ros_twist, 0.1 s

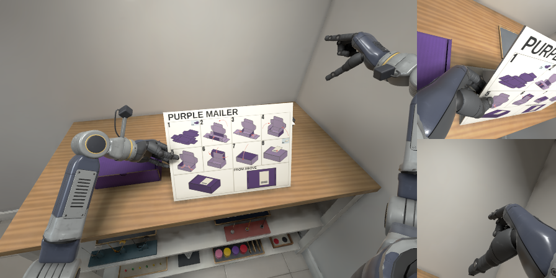R 623 -482 389, 79 26 -55, 57 0 82, 71, tips 15 -12 123, 15 104 124, 6 44 75, -10 40 66, -21 39 60. L 526 19 141, -25 -86 -43, -87 0 50, 0, tips 16 -42 122, 21 -55 124, 5 -56 124, -12 -56 122, -28 -55 109. Base. Head -10 42. Camera 116 -16 578, 73 -13 -67, -17 -98 0

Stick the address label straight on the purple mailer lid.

right_twist: {linear: {x: 0.000, y: 0.000, z: 0.000}, angular: {x: 0.00, y: 0.00, z: 0.00}}
right_gripper: {position: 0.071}
right_thumb: {thumb_x: 0.000, thumb_y: 0.000, thumb_z: 0.000}
right_index: {index_x: 0.000, index_y: 0.000, index_z: 0.000}
right_middle: {middle_x: 0.000, middle_y: 0.000, middle_z: 0.000}
right_ring: {ring_x: 0.000, ring_y: 0.000, ring_z: 0.000}
right_little: {little_x: 0.000, little_y: 0.000, little_z: 0.000}
left_twist: {linear: {x: 0.000, y: 0.005, z: 0.000}, angular: {x: 0.00, y: 0.00, z: 0.00}}
left_gripper: {position: 0.000}
left_thumb: {thumb_x: 0.000, thumb_y: 0.000, thumb_z: 0.000}
left_index: {index_x: 0.000, index_y: 0.000, index_z: 0.000}
left_middle: {middle_x: 0.000, middle_y: 0.000, middle_z: 0.000}
left_ring: {ring_x: 0.000, ring_y: 0.000, ring_z: 0.000}
left_little: {little_x: 0.000, little_y: 0.000, little_z: 0.000}
cmd_vel: {linear: {x: 0.000, y: 0.000}, angular: {z: 0.00}}
head: {pan: 0.00, tilt: 0.00}
